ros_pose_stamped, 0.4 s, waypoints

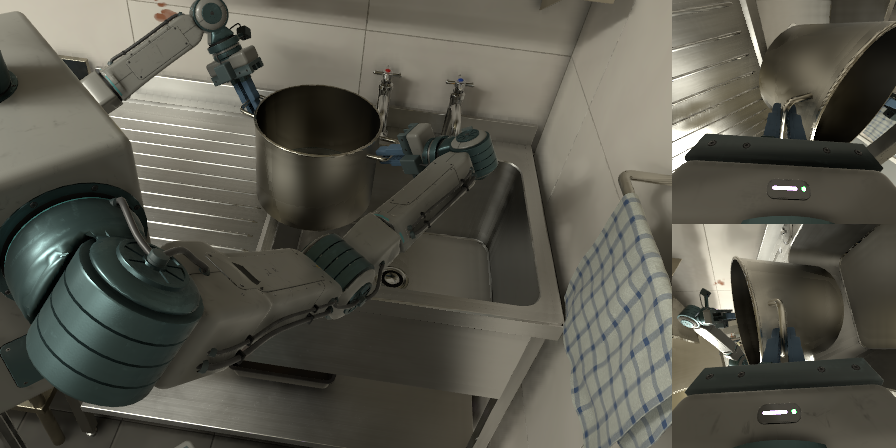R 716 104 488, -15 85 -50, 21 -46 -86, 9. L 595 395 477, 18 -52 -84, 40 -74 54, 9. Camera 22 -548 1197, 48 54 -69, 79 -61 7
right_pose: {position: {x: 0.7157, y: 0.1045, z: 0.4876}, orientation: {x: -0.855, y: -0.133, z: 0.012, w: 0.501}}
right_gripper: {position: 0.0090}
left_pose: {position: {x: 0.5947, y: 0.3946, z: 0.4775}, orientation: {x: 0.932, y: 0.222, z: 0.030, w: 0.285}}
left_gripper: {position: 0.0088}

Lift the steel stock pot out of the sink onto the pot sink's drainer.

right_pose: {position: {x: 0.6608, y: 0.1601, z: 0.4911}, orientation: {x: -0.799, y: -0.186, z: 0.097, w: 0.564}}
right_gripper: {position: 0.0000}
left_pose: {position: {x: 0.5095, y: 0.4323, z: 0.4806}, orientation: {x: 0.918, y: 0.273, z: 0.045, w: 0.283}}
left_gripper: {position: 0.0000}
